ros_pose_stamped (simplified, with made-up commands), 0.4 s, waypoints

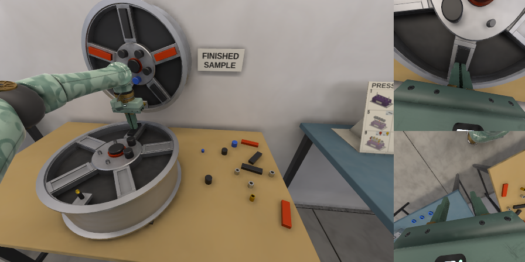R 389 -422 282, 1 0 -100, 0 100 0, 50. L 602 484 183, 2 0 -100, -28 96 0, 4. Base. Head 21 34. Camera 192 31 527, 77 30 -56, 37 -93 0
right_pose: {position: {x: 0.3889, y: -0.4222, z: 0.2819}, orientation: {x: -0.001, y: 1.000, z: 0.001, w: 0.005}}
right_gripper: {position: 0.0500}
left_pose: {position: {x: 0.6017, y: 0.4840, z: 0.1831}, orientation: {x: -0.140, y: 0.990, z: 0.001, w: 0.008}}
left_gripper: {position: 0.0036}
base: {forward: 0.0000, left: 0.0000, turn_left: 0.000}
head: {pan: 0.374, tilt: 0.599}

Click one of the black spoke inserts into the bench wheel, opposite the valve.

right_pose: {position: {x: 0.3906, y: -0.4210, z: 0.2821}, orientation: {x: -0.001, y: 1.000, z: 0.001, w: 0.004}}
left_pose: {position: {x: 0.5877, y: 0.4807, z: 0.1994}, orientation: {x: -0.140, y: 0.990, z: 0.000, w: 0.003}}
left_gripper: {position: 0.0086}
head: {pan: 0.375, tilt: 0.601}
